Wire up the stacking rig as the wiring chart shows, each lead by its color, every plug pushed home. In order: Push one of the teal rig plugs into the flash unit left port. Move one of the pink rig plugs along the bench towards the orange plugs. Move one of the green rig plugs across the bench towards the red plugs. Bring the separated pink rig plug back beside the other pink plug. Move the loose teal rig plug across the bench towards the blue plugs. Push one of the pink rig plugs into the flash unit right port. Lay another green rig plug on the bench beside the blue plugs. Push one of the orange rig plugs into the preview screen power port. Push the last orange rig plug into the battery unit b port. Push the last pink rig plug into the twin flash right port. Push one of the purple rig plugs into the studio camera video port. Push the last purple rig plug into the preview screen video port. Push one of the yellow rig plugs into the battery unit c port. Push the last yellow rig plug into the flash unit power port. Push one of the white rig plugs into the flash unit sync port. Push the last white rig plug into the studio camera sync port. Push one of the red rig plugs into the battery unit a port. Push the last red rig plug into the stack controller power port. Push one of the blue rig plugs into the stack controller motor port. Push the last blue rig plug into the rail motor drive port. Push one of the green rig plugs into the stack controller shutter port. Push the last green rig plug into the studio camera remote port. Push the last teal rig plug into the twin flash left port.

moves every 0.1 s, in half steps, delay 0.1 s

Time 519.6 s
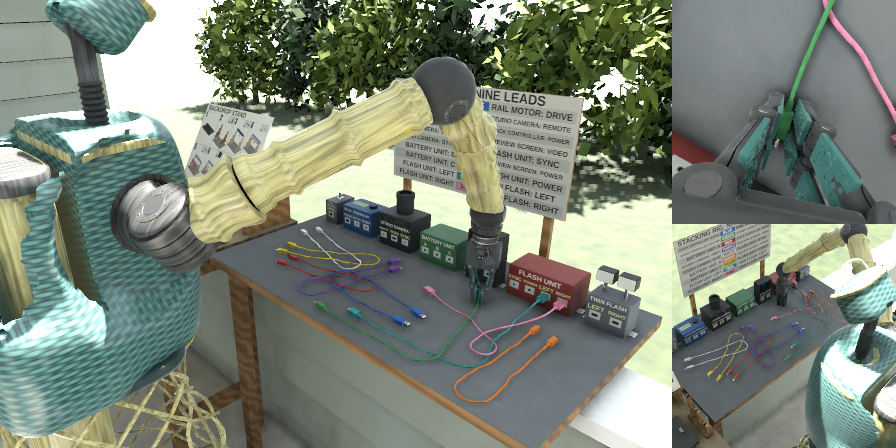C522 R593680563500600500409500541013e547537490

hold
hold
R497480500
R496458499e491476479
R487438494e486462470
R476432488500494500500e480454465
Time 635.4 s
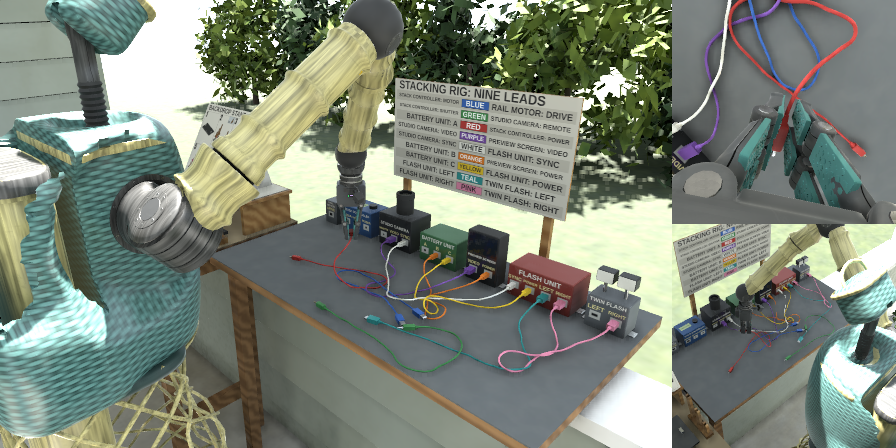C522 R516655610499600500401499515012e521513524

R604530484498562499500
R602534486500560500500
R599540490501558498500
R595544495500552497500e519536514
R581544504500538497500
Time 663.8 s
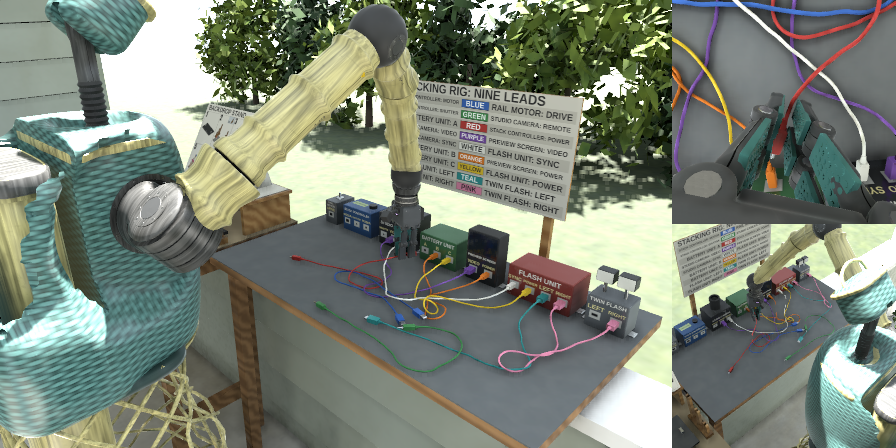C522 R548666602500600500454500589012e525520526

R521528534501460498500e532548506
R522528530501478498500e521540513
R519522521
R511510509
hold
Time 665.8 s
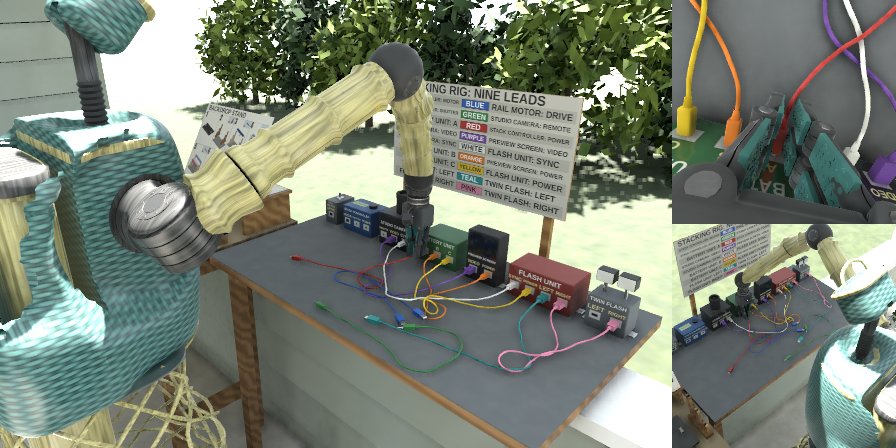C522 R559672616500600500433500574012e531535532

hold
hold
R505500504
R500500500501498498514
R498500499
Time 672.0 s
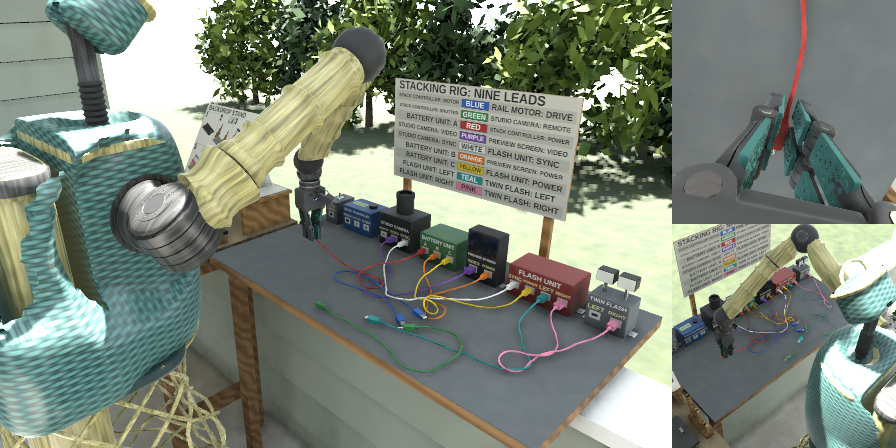C522 R483663635500600500410500456012e513526550

R552498537500584500500
R552502537501584498500
R552506537501584498500e475502526
R552508537501584498500e479510527
R554514539501580498500
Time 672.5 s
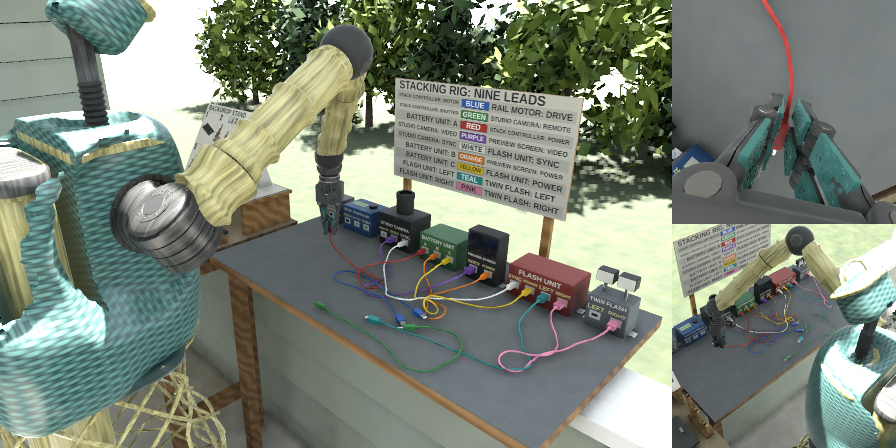C522 R498664645500600500406500534012e506527556

R554520539500574500500
R550524538500558500500
R544528535501540498500
R535526530501522498500
R523522520
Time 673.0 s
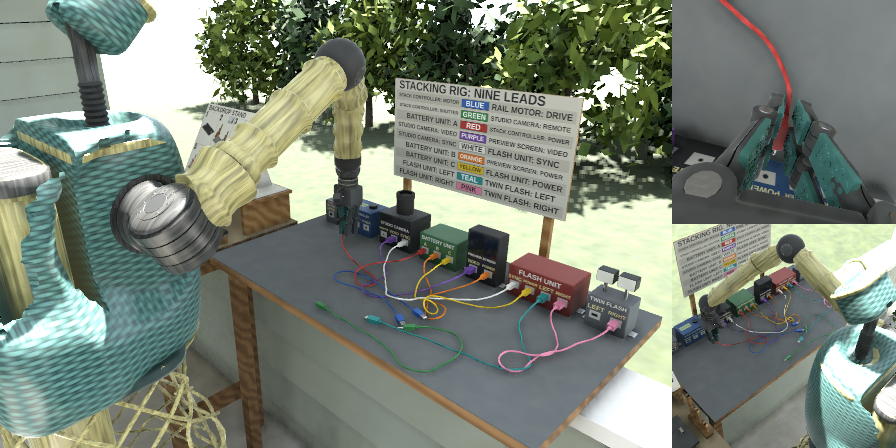C522 R510671655499600500432500574012e504535564

R511512509
R503504503
hold
hold
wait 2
R505498510
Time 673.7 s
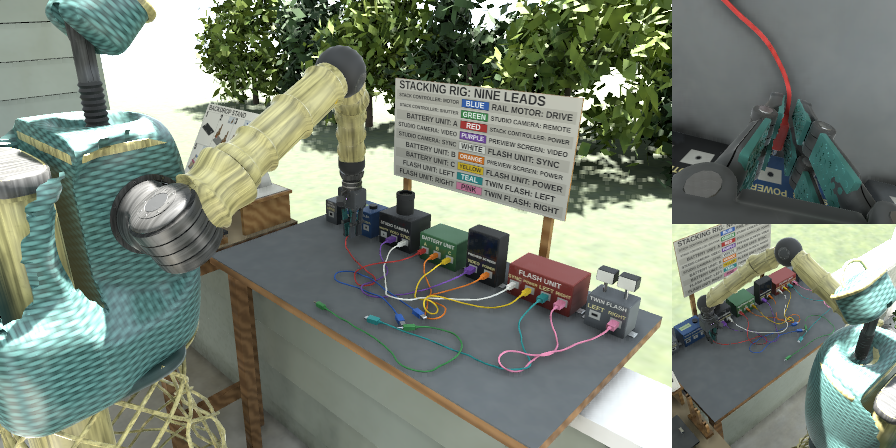C522 R512673657500600500432500574012e504537565

R511498518e507516504
R516500522e509520505
R517500520e505518507
R513500516e503514505
R509498511
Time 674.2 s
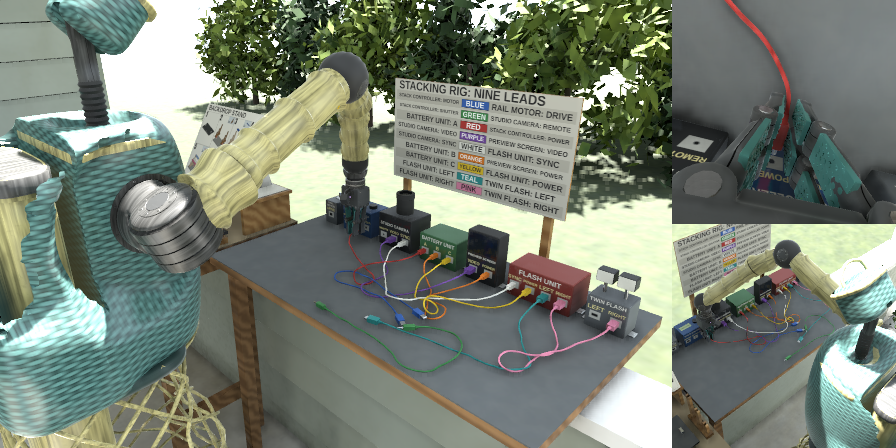C522 R515673661500600500432500573012e506542567

R509500508
R509500508
R509500511
R511500512
R514500515
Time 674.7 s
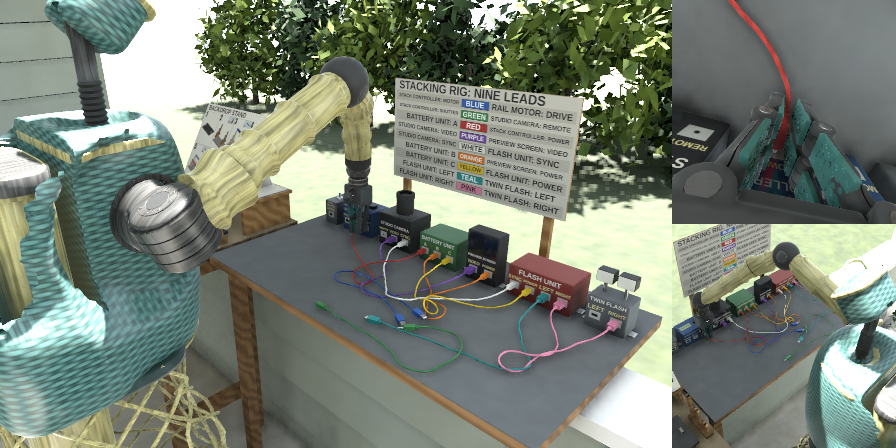C522 R517672663499600499432500574012e506544567

R515500516
R511500512
hold
hold
R505500504
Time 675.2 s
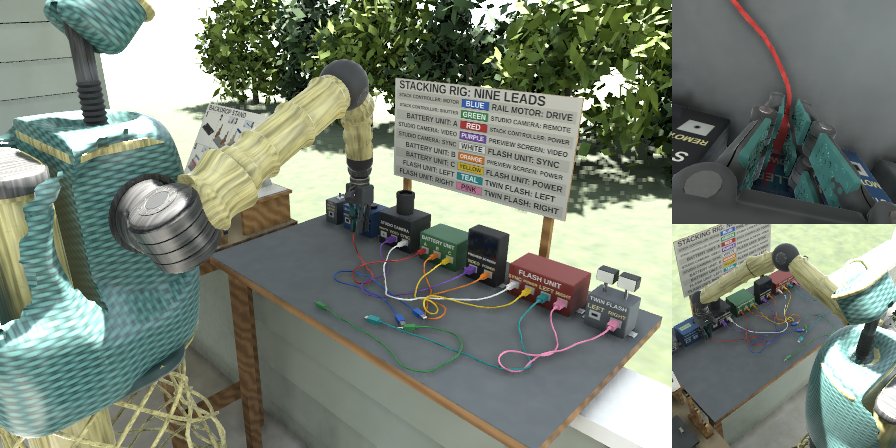C522 R518672664499600499432500574012e506545568

R500500500503500497514
R498500499
hold
hold
R498496499
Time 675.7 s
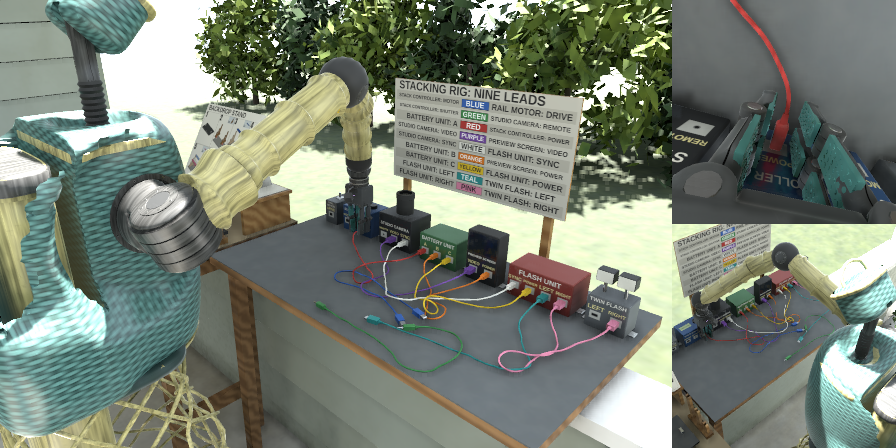C522 R518673664500600500432500574026e506543568

R494482495
R489466488500500500513
R491462474500506500500
R497470461500514500500
R510482440500526500500e509454463
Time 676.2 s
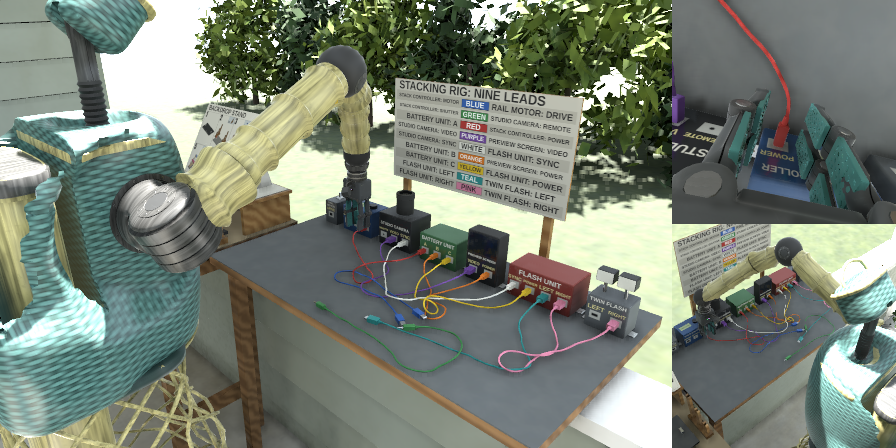C522 R516665658501600500436500577039e504534563

R520490419499538502500
R528494397499546502500
R532496387500552500500
R533498383500556500500
R533500386499554502500e502450452
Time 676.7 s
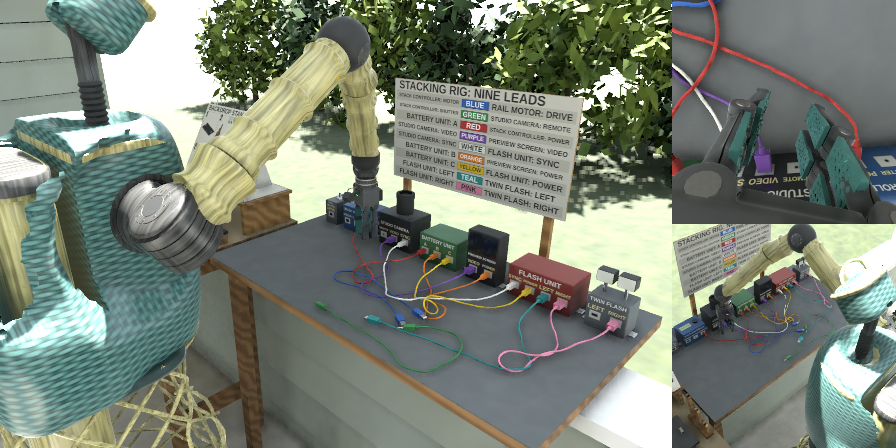C522 R524664631501600501475499597039e505519550

R534502384499554502500e502456452
R534502384499556502500e500458455
R531502384497556500500e497460458
R533500383497556500500
R534502384498554499500
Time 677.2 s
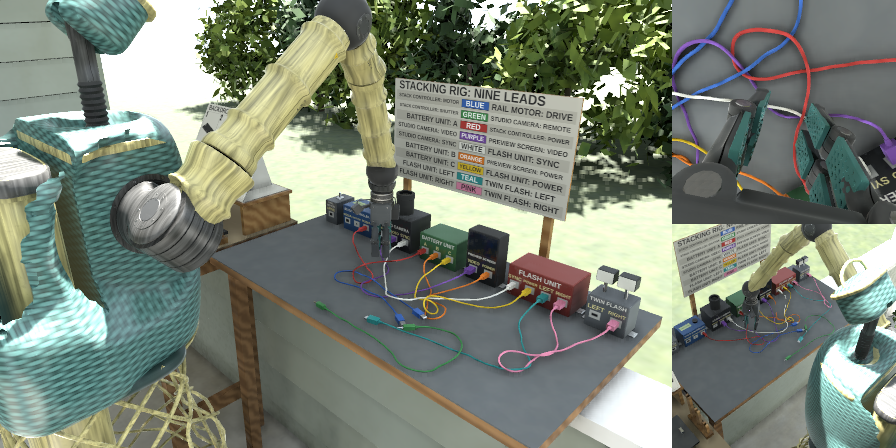C522 R533665599500600501528499596039e506507537

R535502383498554499500
R534500384499554502500
R533500386499554502500e511480454
R532504390498552499500e510484458
R531504394498550499500e510486461
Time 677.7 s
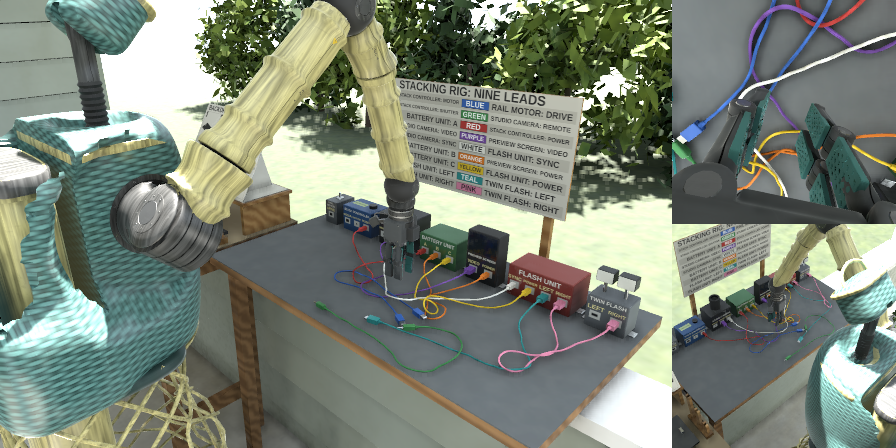C522 R542666568500600501571499570039e507501525

R525504410497542500500
R522506426497532500500
R515508449498520499500
R509508468500512500500
R503506484
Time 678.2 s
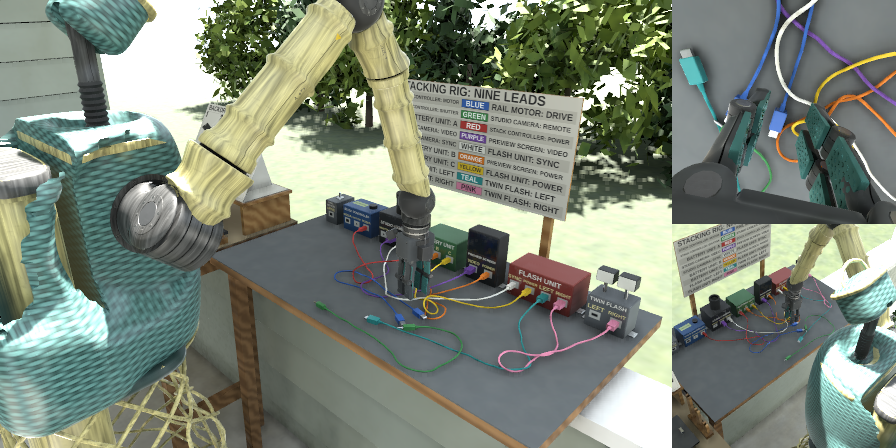C522 R548667550500600501588500548039e510500518

hold
R500500500
hold
R499500502498500499487
R493510496500502500500
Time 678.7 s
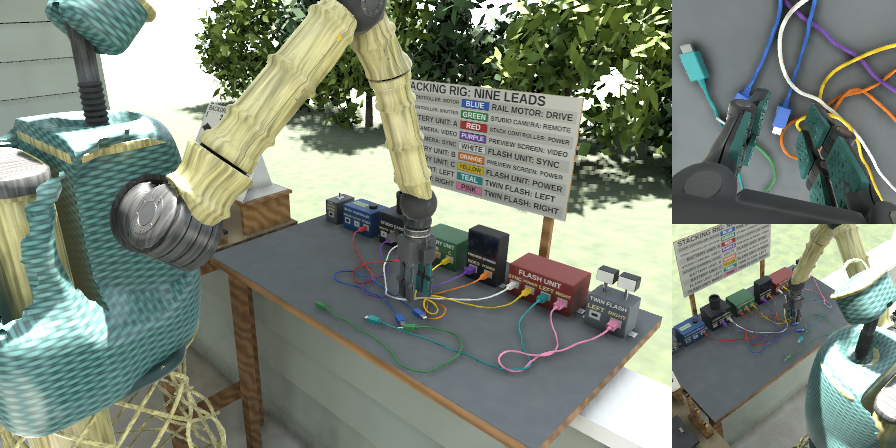C522 R548668549500600500588500548037e510500519

R487522494500502500500
R490532496
R497534500
R507528504
R513518506
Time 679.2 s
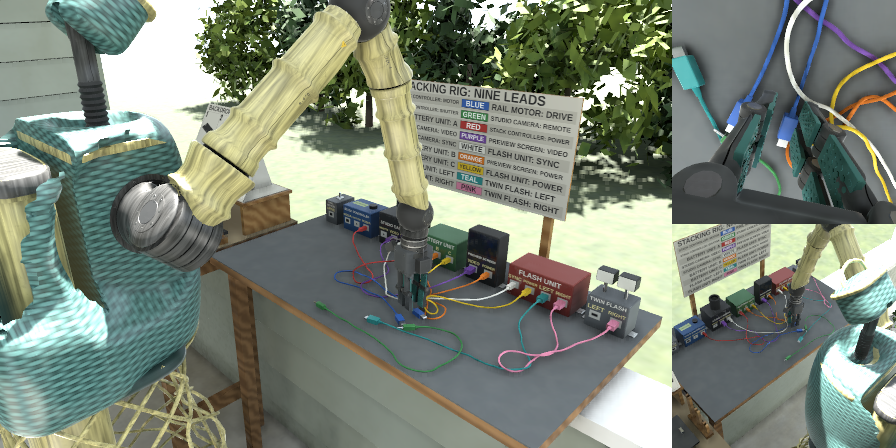C522 R547675549500600500588500547026e514505522

R510516506
R503514503
R500510500
R500506500
hold
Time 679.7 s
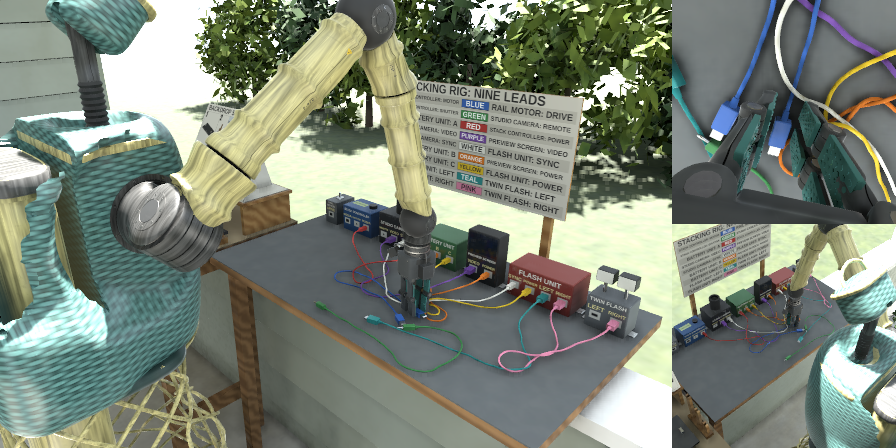C522 R548679549500600500588500547026e516508524

hold
R500500500500500500474
hold
hold
R499502502
hold
